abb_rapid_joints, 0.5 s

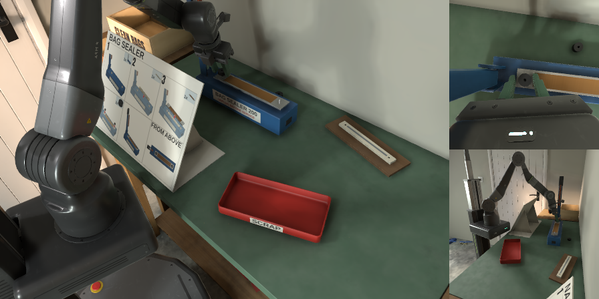R joints -37 44 87 -5 29 11, 570 288 104, 30 17 -94, 49 -87 0, 37. Torso joints 482. Base. Camera 144 -604 736, 29 64 -71, 87 -48 -7
MoveAbsJ [-36.6,44.0,87.4,-4.7,28.7,11.3], vmax, fine, tool0;
g_MoveTo 36.7;
Set_torso [481.8];
Set_base [0.0,0.0,0.0];

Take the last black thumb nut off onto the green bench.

MoveAbsJ [-33.2,44.3,83.3,11.2,34.1,-27.2], vmax, fine, tool0;
g_MoveTo 20.6;
Set_base [-0.1,0.1,0.0];
